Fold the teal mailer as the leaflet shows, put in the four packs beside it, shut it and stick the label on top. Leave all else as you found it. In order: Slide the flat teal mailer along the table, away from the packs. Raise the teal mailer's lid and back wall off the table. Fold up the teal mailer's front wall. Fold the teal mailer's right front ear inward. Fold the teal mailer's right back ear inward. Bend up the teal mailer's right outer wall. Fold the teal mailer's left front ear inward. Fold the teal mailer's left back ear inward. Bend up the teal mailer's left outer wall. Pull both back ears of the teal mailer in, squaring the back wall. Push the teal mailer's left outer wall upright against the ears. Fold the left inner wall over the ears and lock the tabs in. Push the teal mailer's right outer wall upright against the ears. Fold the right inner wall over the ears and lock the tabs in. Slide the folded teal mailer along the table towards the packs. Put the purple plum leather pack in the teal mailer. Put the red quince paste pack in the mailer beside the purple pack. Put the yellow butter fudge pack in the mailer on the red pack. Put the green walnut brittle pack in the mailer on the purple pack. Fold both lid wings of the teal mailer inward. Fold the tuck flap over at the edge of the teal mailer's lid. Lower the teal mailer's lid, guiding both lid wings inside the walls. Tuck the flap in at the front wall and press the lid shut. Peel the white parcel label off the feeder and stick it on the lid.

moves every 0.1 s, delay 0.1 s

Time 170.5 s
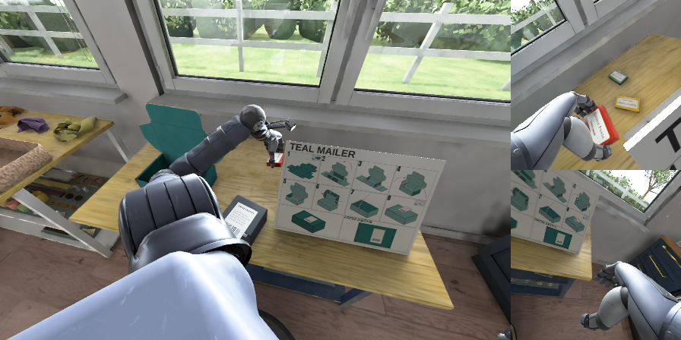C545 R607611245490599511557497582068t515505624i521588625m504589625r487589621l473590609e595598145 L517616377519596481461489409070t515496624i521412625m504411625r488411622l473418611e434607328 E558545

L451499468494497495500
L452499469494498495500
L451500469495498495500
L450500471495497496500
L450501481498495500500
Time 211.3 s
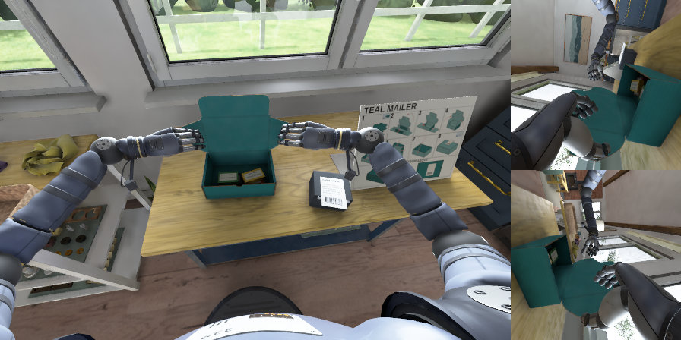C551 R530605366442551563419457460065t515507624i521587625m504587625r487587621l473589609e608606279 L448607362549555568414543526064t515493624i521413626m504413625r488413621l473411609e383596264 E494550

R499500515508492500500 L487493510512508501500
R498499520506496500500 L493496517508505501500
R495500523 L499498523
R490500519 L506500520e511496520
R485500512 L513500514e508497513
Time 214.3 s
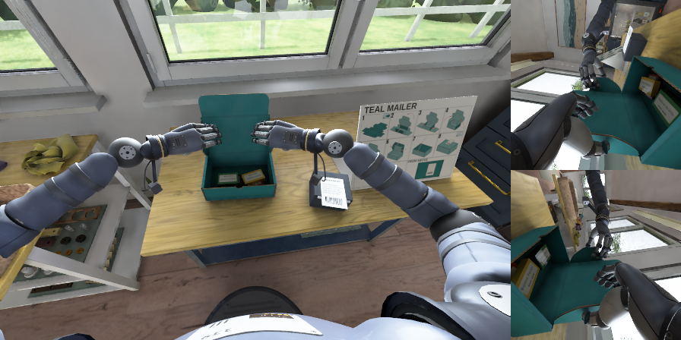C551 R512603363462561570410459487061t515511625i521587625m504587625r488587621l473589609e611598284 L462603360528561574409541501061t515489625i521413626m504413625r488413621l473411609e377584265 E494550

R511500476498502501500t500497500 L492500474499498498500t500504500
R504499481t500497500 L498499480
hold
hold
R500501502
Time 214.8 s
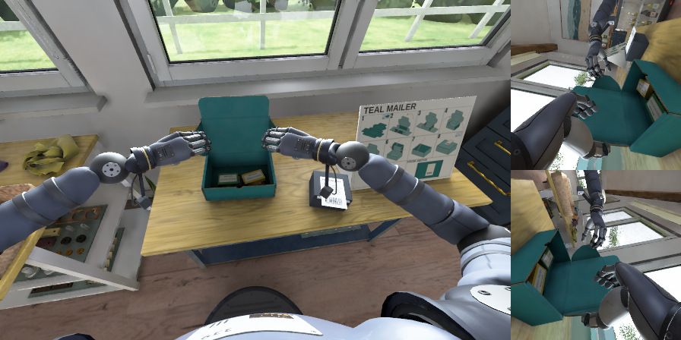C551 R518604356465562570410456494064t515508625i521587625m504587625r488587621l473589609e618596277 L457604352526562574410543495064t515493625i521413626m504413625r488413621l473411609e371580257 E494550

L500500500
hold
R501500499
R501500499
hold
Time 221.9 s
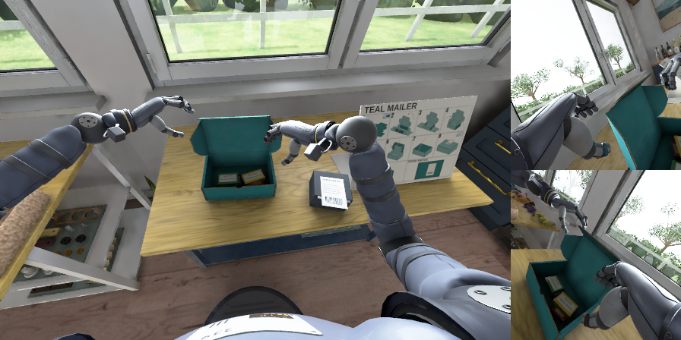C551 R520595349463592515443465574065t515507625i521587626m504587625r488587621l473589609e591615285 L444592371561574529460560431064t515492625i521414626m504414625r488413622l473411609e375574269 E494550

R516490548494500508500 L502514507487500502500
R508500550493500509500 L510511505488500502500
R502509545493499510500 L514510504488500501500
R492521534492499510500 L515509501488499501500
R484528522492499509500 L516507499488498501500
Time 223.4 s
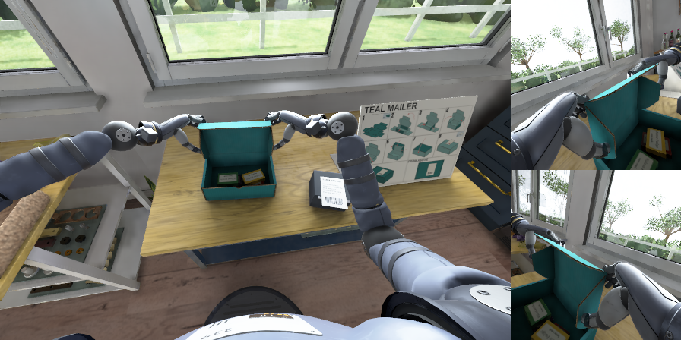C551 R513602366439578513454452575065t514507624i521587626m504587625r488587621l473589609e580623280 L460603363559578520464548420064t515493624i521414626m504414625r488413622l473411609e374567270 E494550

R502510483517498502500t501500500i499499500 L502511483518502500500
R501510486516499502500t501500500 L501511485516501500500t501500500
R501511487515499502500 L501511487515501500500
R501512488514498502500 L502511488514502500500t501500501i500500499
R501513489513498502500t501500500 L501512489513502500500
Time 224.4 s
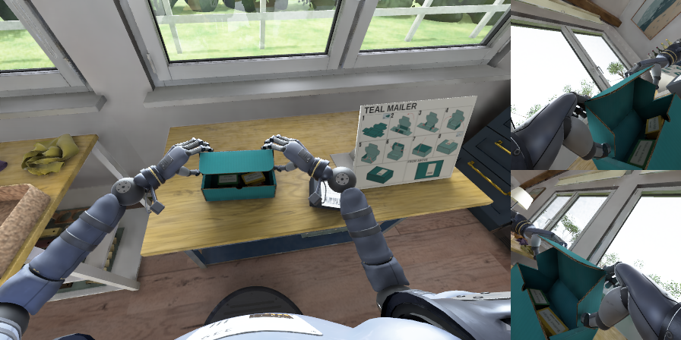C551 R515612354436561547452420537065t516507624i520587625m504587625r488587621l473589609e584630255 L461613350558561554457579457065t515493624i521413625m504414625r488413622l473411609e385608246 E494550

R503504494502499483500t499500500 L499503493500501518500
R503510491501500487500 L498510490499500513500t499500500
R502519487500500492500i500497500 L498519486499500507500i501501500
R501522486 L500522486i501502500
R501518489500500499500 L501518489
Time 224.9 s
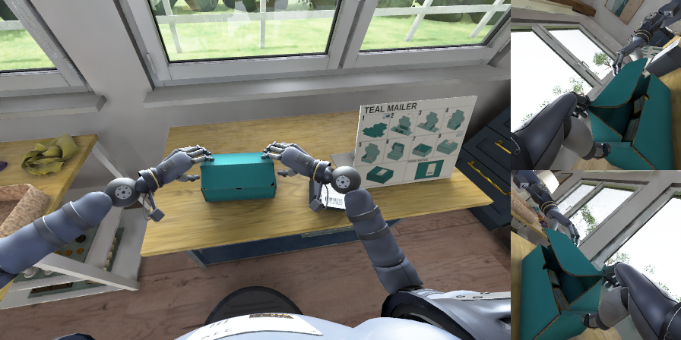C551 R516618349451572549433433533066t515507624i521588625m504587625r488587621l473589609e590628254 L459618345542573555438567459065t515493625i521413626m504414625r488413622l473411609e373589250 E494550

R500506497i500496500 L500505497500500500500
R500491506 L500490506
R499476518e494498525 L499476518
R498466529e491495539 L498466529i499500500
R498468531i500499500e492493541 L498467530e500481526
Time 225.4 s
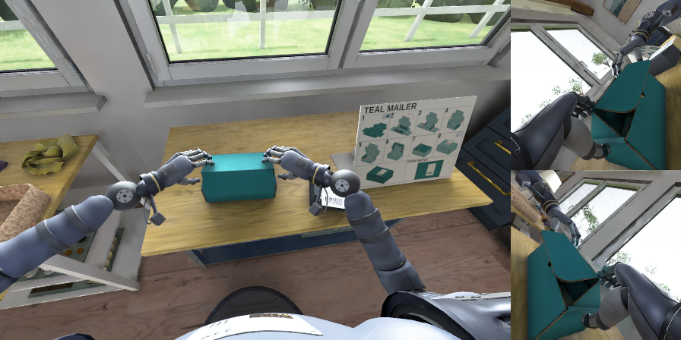C551 R516615351452573549433434533064t515507624i521585625m504587625r488587621l473589609e589627260 L459615348541573555438566459064t515493625i522414626m504414625r488413622l473411609e373586254 E494550

R498476525i500501500 L498476525e503490520
R499486514i500502500 L499487515i500499500
R500494505i500502500
L500499500
Ri500501500
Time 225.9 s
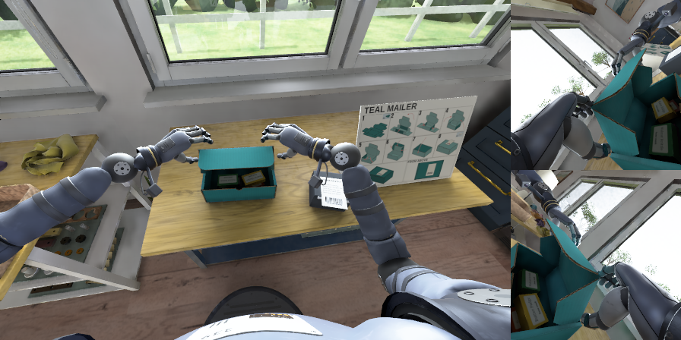C551 R516607360452573549433434533064t515507624i521585625m504587625r488587621l473589609e587625269 L458607357541573555438566459065t515493625i521414626m504414625r488413622l473411609e374584259 E494550

hold
hold
R500500500
R500500501
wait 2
L500499500t500501500i500499500m500498500r500499500l500499500
R500500501499498499500 L499492497498498501500t500510500i500490500m500490500r500490500l500494498e495487501
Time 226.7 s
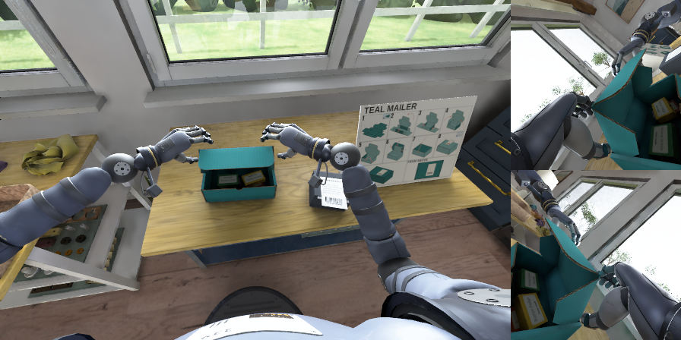C551 R516607361452573549433434533065t515507624i521586625m504587625r488587621l473589609e587625269 L458607357541573555438566459065t515493625i521413626m504414625r488413622l473411609e374584259 E494550

R501500502498497497500 L499483493495496502500t500515500i500487500m500484500r500488500l500489496
R502500504497495494500 L497471490492494503500r500489500l499489495
R502500507495492492500 L496462487490491503500i500494500r500493500
R499502513493490491500 L499461483488489503500i500497500
R493507521492489489500 L506467477485490504500
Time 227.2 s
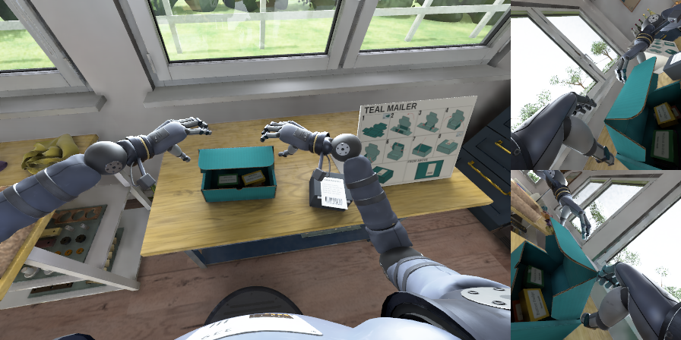C551 R516607363455580540424443529065t515507624i521586625m504587625r488587621l473589609e589619280 L457593352532581549440557444095t515508624i521399626m504398625r488399622l472400605e371577259 E494550

R485512530492487489500 L516477470483491504500
R478517538492486489500 L526490463482493503500
R473520539492486489500 L534502465484493502500
R469522535491487489500 L539509476489493501500
R467523523491488489500 L543514491495492501500
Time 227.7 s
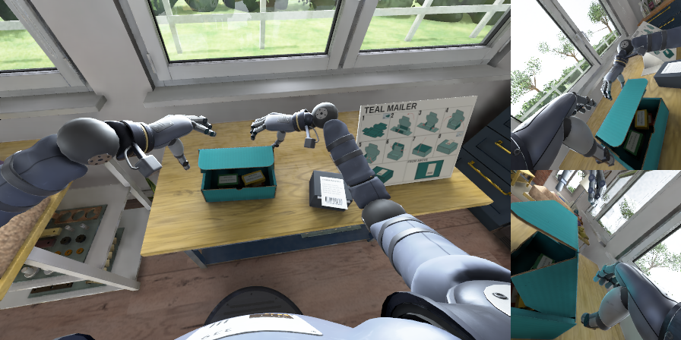C551 R506616379466593516408464515065t515507624i521586625m504587625r488587621l473589609e573602306 L469587334521594528448535422095t515508624i521398626m504398625r488398622l472400605e378577272 E494550

R466524508491488489500 L546518504500491501500
R469525496492490490500 L542517509503492501500
R475523489493492492500 L531513508504494500500
R484519486496495495500 L518507505503497500500e518507512
R492513486498498498500 L507503502
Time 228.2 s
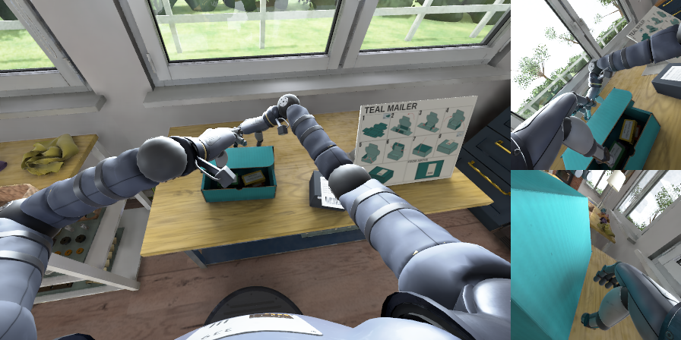C551 R491629380481598496402481501065t515507624i521586625m504587625r488587621l473589609e556593313 L489595336516593532459536416095t515508624i521398626m504398625r488398622l472400605e396587288 E494550

R498508489
R501503493500500500500
R500501496t501500500
hold
R500500499
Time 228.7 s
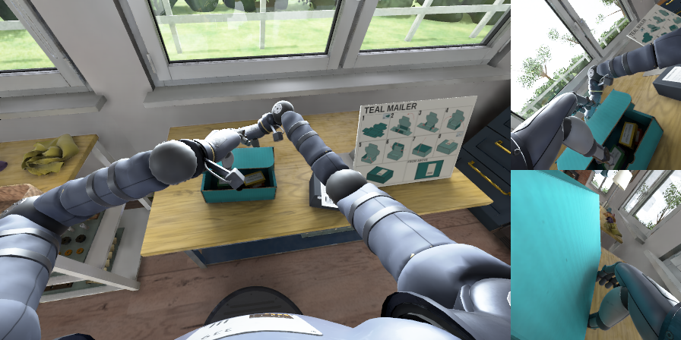C551 R490631376483598495402483500065t514507624i521587625m504587625r488587621l473589609e557596312 L490595336516593532459536416095t515508624i521398626m504398625r488398622l472400605e396586288 E494550

R500500499t502500500
hold
hold
L500502502498501497500
L499505505496503494500
L498509509495504492500
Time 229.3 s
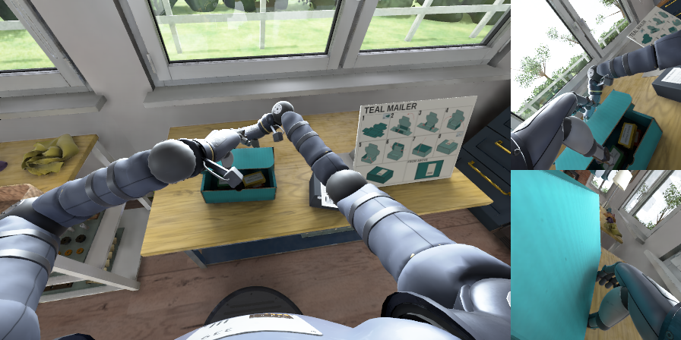C551 R490631375482598495402482500065t515507624i521587625m504587625r488587621l473589609e557596312 L490596337519593530458535416095t515508624i521398626m504398625r488398622l472400605e396587287 E494550

L497512511496504492500
L498514511503501496500
L499515510510497502500
L501515509512495507500
L502514509512493511500
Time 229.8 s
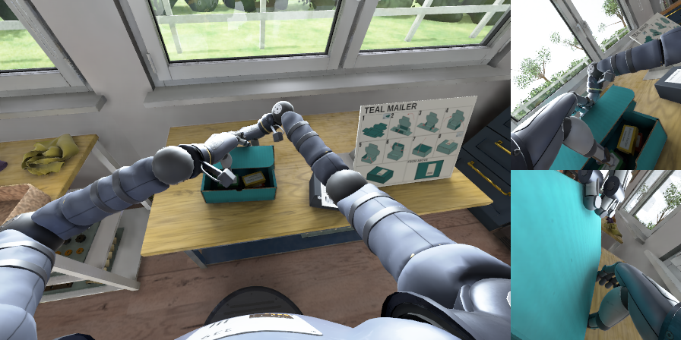C551 R490631376483598495402483500065t515507624i521586625m504587625r488587621l473589609e557596312 L489602343524591534459542419096t515510624i521397625m504398625r488398622l472400605e393592282 E494550

L502517511507493513500
Ri500500501 L503520512502494513500t500496501
Rt502501500 L503523511497496514500t500494502i501504501
L503525509493497514500t499491503i501506502
Ri501500500 L503522508493497512500t497488504
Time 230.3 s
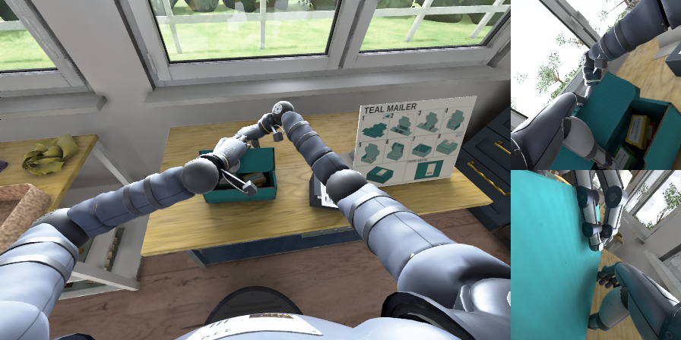C551 R490631376482598495402482500065t514507624i520587626m504587625r488587621l473589609e557596312 L489611348500591542458538417096t518516622i520396625m504398625r488398622l472400604e402596286 E494550

L502514505495498510500t497491502i501501500m500501500r500502500l500501500
L501508502t499489503i501504501m500503500r500504500l500502501
Rt503501500 Lt501494502i501503501
Ri501500499
hold
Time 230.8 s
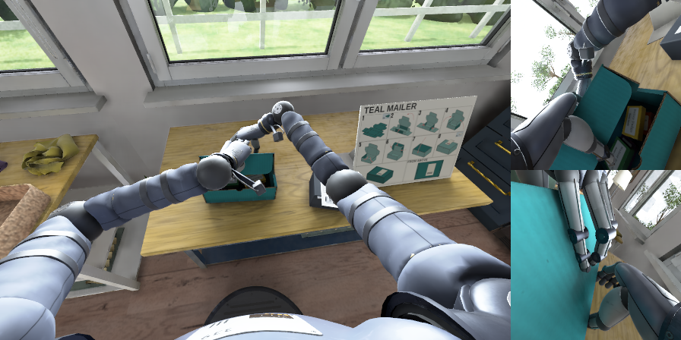C551 R490631376482598495402482500065t515507624i521587626m504587625r488587621l473589609e557596312 L490616349490592537457530415094t517508624i520398625m504400625r488402622l473403606e407596290 E494550

Rt503501501 Lt500499500m500499500e501496503
L501504500498499504500t500501500i500501500
L502506499498499507500t499502499
L504510497497498512500i501500500m500499500
L504513495496497516500t499499500i501500500
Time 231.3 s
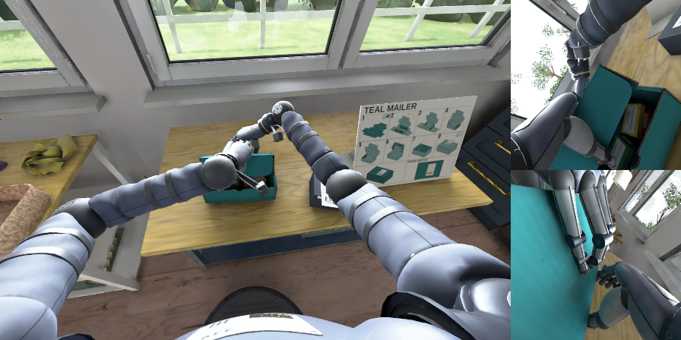C551 R490631376483598495402483500065t515507625i521587625m504587625r488587621l473589609e557596312 L490617349484592536457526414096t518512623i519398625m504400625r488402622l473403606e409595292 E494550

L504513492493498516500t499498501l500499500
R500499500t503497500i500505501m500504500r500505500l500502500 L503511491489499513500t499498501i502501501r500499500e518492513
R501495503t502496500 L501511493485500509500t499498501i502500500m500498500r500497500l500498499
R504489506t502495500i500505500 L499510496483500506500i502500500
R513475506t501496500i500501500l500502499 L499510498485500504500
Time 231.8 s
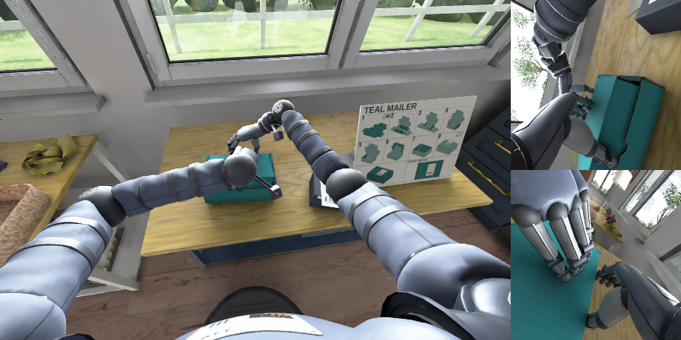C551 R491629377482598495402482500072t517504625i521591626m504591625r488591621l473591609e557594313 L490623345462591518456500410096t518512623i518394624m504398625r488399622l473401605e420592298 E494550

R521464504t499499500i500499500 L500508500489500504500
R522464501t498500500 L500506500i502503501
R517472499l500500501 Li503504502
R509485499l500499501 Li503505502
Rl500500501 Li504505502
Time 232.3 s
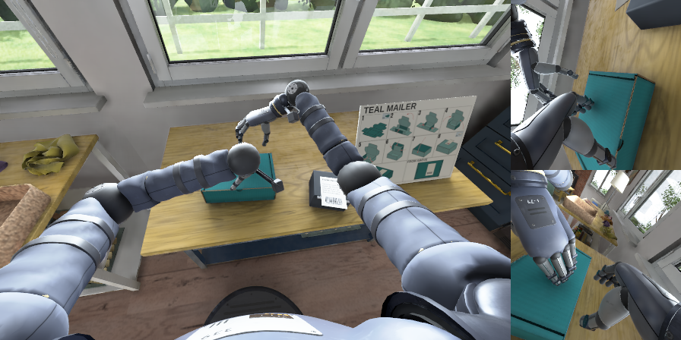C551 R500614377482598495402482500073t515502625i521591626m504591625r488591621l473593608e564591315 L490624345460591511456491411096t517512623i518393624m504397625r488399622l473401605e422592300 E494550

Li504506502
hold
R500500501 Li504506502
Li504507502
Ri500501500 Li504508502
Rt500497500i500505500m501503500r500493500l499500500 Li504510503
Rt500491499i501508500m501508500r500469490l502482502 Li504514504
Rt500487499i502509500m502512501r502451467l506455490 Li504516504
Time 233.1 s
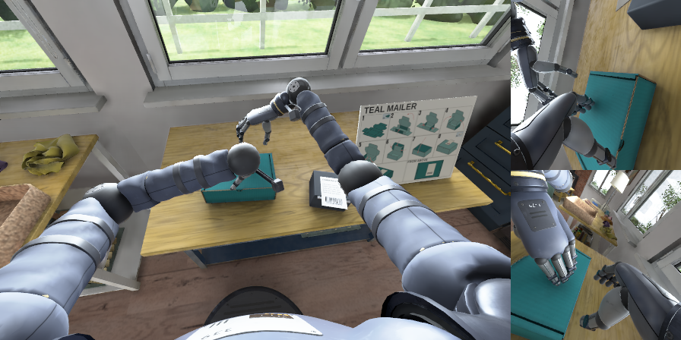C551 R500614377482598495402482500077t515501625i521594626m504592625r488588621l473590609e564590315 L490624345460591511456492411096t517512623i519394624m504397625r488399622l473401605e422592299 E494550

Rt500488498i502510499m502512500r503458450l507448464 L499504498497501501500i504517504
Rm502508500r502478459l503468452
Rm501504499l501491464 Li503513503
Rl499503485
Ri500502499r500500498l501500497
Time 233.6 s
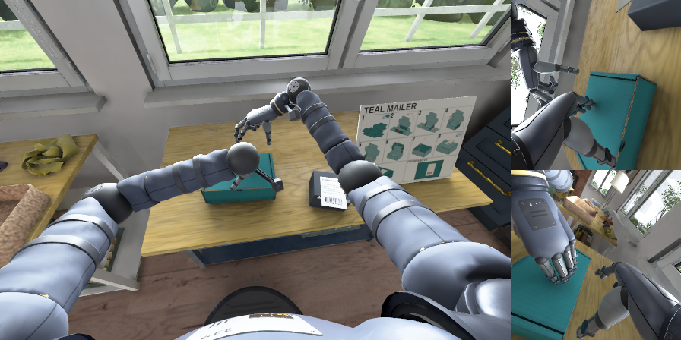C551 R500614377482598495402482500096t515488623i523603625m506606625r490539571l478538564e564590315 L491624345461591512455492411096t517512623i519399625m504397625r488399622l473401605e421592299 E494550

R501500499t500512501i500494500m500494500r500501496l501500496 L499504497
R504501498501502501500t500517501i500489500m500488500 L499499498498500501500
R509501495502504503500t500516501m500488500 L497493499t498494501i503511502m500507500r500506500l500504502
R515501491502506505500t500513500i501490499m500488500l500500499 L492486502498501499500t498489501i501509499m500512500r500511500l500508504
R519501487503507506500t500514500i501488500m500488500 L483482506497504496500t498487501i499503498m500512500r500511500l500509504
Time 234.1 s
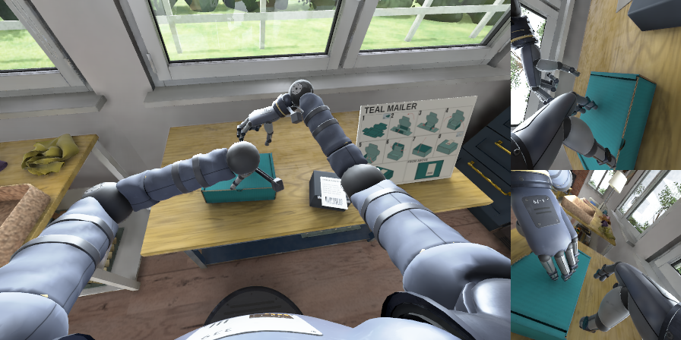C551 R502614376479598497402480504075t515504624i523592625m506595625r490540566l479539560e570596311 L490622345460591511455491411088t516509624i522410628m504401625r488402622l473403606e420590299 E494550

R520501486503508507500t500514500i500487500m500488500 L467488511495508493500t499488500i499502498m500512500r500511500l500510503
R520501486503508507500t500512500i500487500m500488500 L454495515493511490500t500489500i499508499m500512500r500511500l500512501
R520501486504508507500t500509500i500488500m500488500 L448499518492512488500t500489500i500511500m500512500r500511500l500512500
R520502486504509507500t500501500i500495500m500488500 L448499521492513488500t500489500i500512500m500512500r500512500l499510499
R521502486503509508500t500501500i500495500m500495500 L451498524493513487500t500490500i500505500m500505500r500505500l499504500
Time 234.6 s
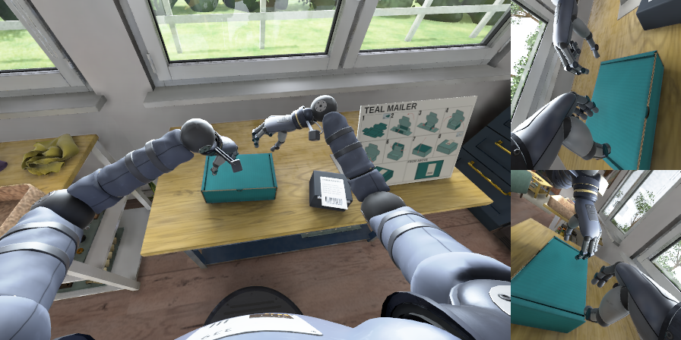C551 R513614369468594508407467517039t515521624i524574625m506576625r490540566l479539560e584608297 L470618352477597506439490421055t515490625i521421626m504420625r488420622l473421609e398587289 E494550

R522502486503508507500t500502500i500497500m500496500 L453497526494513487500t500490500i500505500m500505500r500506500l500503500
R521501485503508507500 L457497528495514487500t500496499i500504499l500501500
R520501486503508507500m500497500r500500499 L462497529494514487500t500500499i500502500m500502500r500502500
R520502486504508507500m500499500 L467497529493513488500t500496500i500502500m500501500r500501500
R521503486504508507500t500504499i500498499m500498499 L475496527494512490500t501486498i500507499m500504499
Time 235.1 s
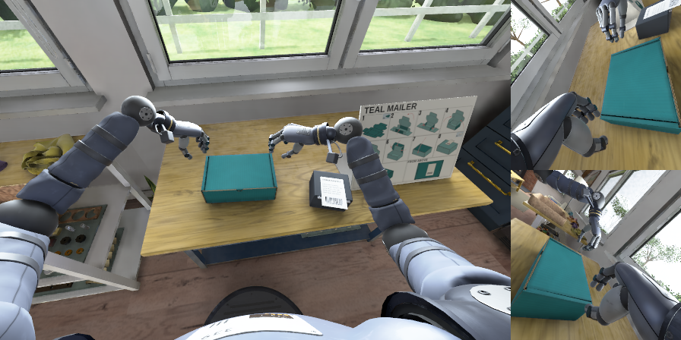C551 R524615362457588520416453528032t515523624i524570625m506570625r490540566l479539560e594617280 L447616367502600496420499440040t515482624i521427625m504426625r488427622l472425609e394584288 E494550

R521502486503508507500t500501500i499500500m500501500 L483497520496509493500t500500501i500501500m500501500
R521502486503508507500i500501500m500501500 L490499511498505496500t500502500i500498500
R520502486504509507500i500501501 L495500504i500496501
R520502485504509507500 L498500501
R520502486503508507500
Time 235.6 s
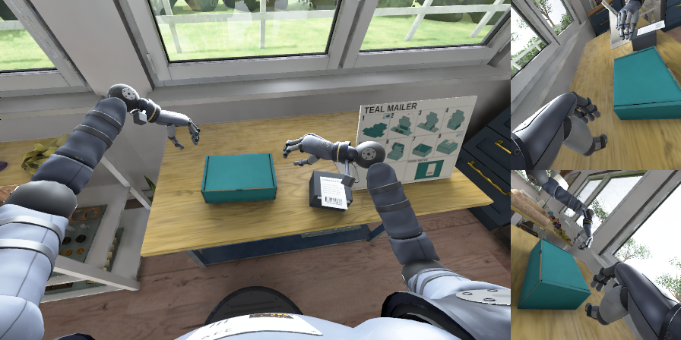C551 R535615354450580534429440537031t515524624i524570625m506570625r490540566l479539560e599622260 L441615374511599490414504449036t515479624i521428625m504428625r488427622l472425609e399581293 E494550

R519502486503508507500 L500500500500500500500
R519502486504508507500
R519502486504508507500
R520502486503508507500
R520502486503508507500
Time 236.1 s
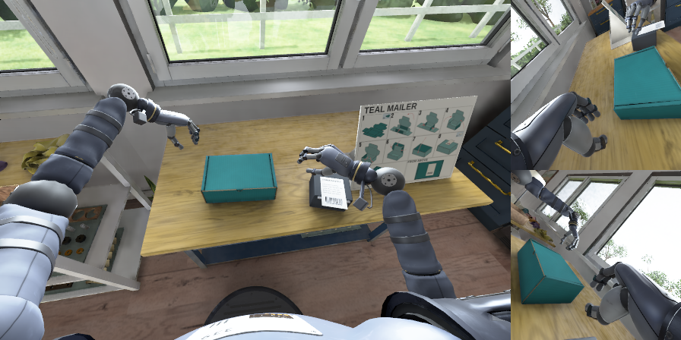C551 R544616348447571546442430542031t515524624i524570626m506570625r490540566l479539560e598625245 L441615374511599490414504449037t515479624i521428626m504428625r488427622l472425609e399581293 E494550

R519502487504508507500
R517502489503508506500
R512501491502506504500
R507501494501503503500
R503501498
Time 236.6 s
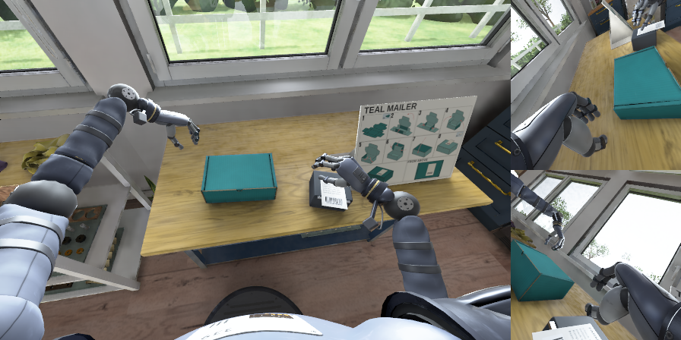C551 R554616342447562558458421545031t515524624i524570626m506570625r490540566l479539560e591628229 L441615374511599490414504449037t515479624i521428626m504428625r488427622l472425609e399581293 E494550

hold
hold
hold
B497500497
B486500486
